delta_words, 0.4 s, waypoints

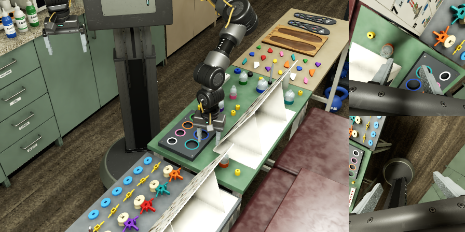R -400 693 1219, 0 100 0, -99 0 -12, 110. L 105 999 1059, 0 100 1, -96 0 29, 57. Base. Camera 1125, -2 64 77, 100 2 0

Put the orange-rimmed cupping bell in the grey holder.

R right 0 L right 56 down 20 near 11 tipaway 7 cw 7 tipright 3 B500500500
